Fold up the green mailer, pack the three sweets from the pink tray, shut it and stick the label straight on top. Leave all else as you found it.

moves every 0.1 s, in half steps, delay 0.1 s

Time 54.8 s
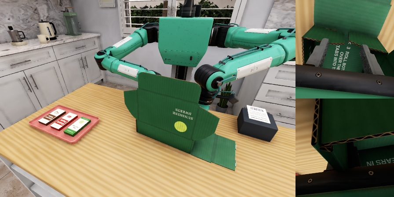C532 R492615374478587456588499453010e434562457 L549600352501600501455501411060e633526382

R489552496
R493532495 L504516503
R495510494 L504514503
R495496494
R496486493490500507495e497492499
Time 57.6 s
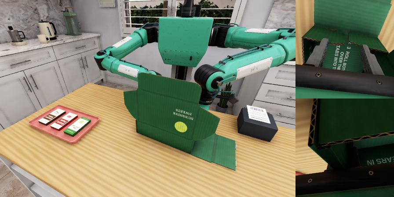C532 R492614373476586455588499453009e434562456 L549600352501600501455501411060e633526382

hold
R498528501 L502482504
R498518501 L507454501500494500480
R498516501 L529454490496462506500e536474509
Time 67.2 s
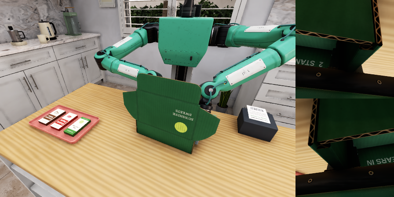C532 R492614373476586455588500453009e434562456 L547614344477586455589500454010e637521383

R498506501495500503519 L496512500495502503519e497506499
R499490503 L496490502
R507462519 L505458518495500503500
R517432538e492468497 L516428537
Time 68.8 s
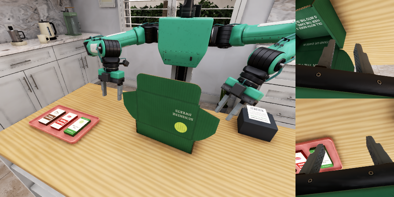C532 R452587388493599485590500456077e414547478 L569581347455589488548512413036e672514399

R383516459502496499500e503492492 L546460488512544501500
R390528450e514506475 L547460487511544504500
R400544441501498502500e527514455 L547462487511544504500
R415552438e534514447 L545464486510542502500
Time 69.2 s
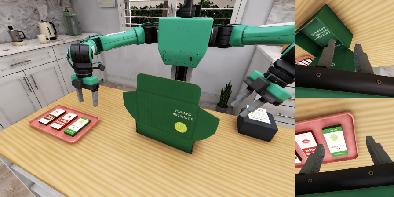C532 R427591379495599486591499459077e414546477 L578572344453588510518521404036e674517399

R450538458 L528478493506526499500
hold
R501498502498500501500
R502498504 L502496504498500501500
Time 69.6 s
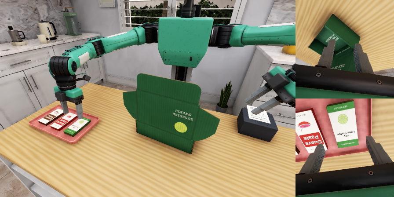C532 R415598370494599487591500459077e418547471 L585568342456587524499526403036e672517398

L501498502
hold
hold
hold
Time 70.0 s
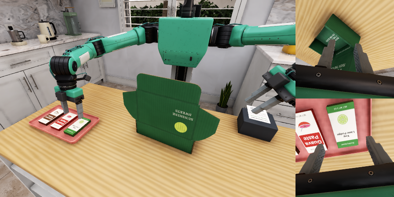C532 R415598370494599487591500459077e418547471 L585568342455586523498525403036e672517398

hold
hold
hold
R501536502
R504570503
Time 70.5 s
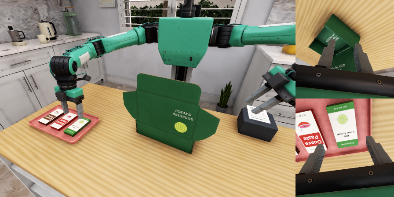C532 R415599370494599487591500459077e418547471 L585568342456587523498525403036e672517398

R504574503
R501554502
R501534502 L502498504
R501520502
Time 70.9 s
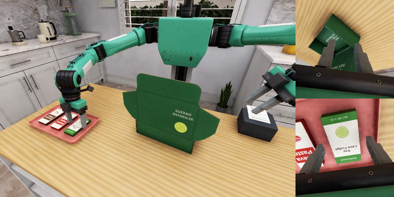C532 R415614370494599487591500459077e419554471 L585568342456587523498525403036e672517398

R501510502
hold
hold
R499496503500500500475
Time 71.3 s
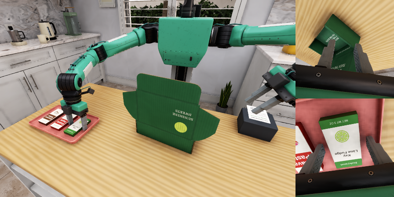C532 R415615370494599487591500459077e420555471 L585568342456587523498525403036e672517398

hold
hold
R501498502
R501494502
R501476502
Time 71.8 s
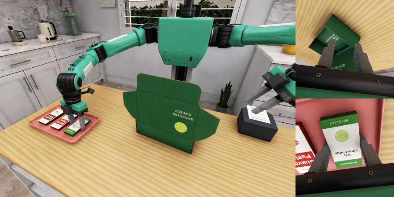C532 R415615370494599487591500459055e420555471 L585568342456587523498525403036e672517398

R501452502e497476495
R501424502e496464496
R500408504e496462496
R500434504e499474494
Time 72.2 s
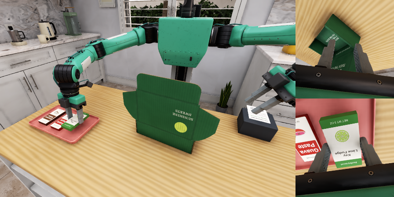C532 R415601370494599487591500459055e418549471 L585568342456587523498525403036e672517398

hold
hold
hold
hold
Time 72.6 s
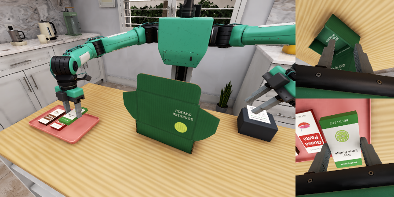C532 R415598370494599487591500459055e418547471 L585568342456587523498525403036e672517398

hold
R532462528
R564430555
R584422565
R593442565500502500500
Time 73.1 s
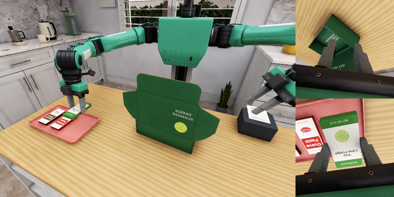C532 R421591375494599487591500459055e415545475 L585568342456586523498525403036e672517398

R606466558502506499500e490490516
R613486555502508499500
R622496550502506499500
R625498547502506499500
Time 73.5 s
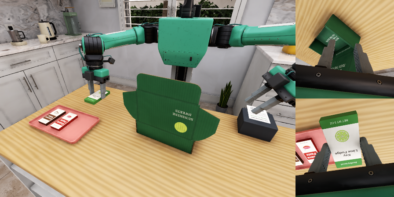C532 R443583387493599487590500456055e412543480 L585568342456586523498525403036e672517398

R628498536
R631500523
R626504501e545508430
R622508479e556504420
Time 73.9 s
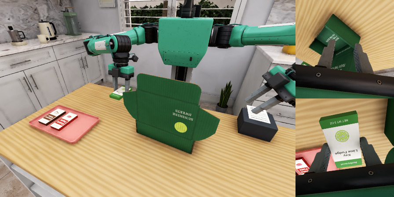C532 R469583395493599487588500453055e416546473 L585568342456587523498525403036e672517398

R613510454
R610514438
R608516430
R607516428
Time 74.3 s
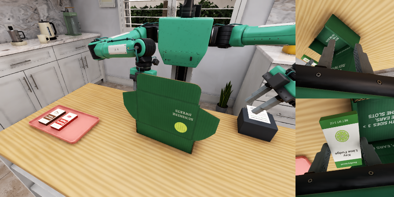C532 R494586386493599488588500453055e431547455 L585568342456587523498525403036e672517398

R607514428497500499500e601500424
R607514428e606496431
R604514427e613496436
R598514432
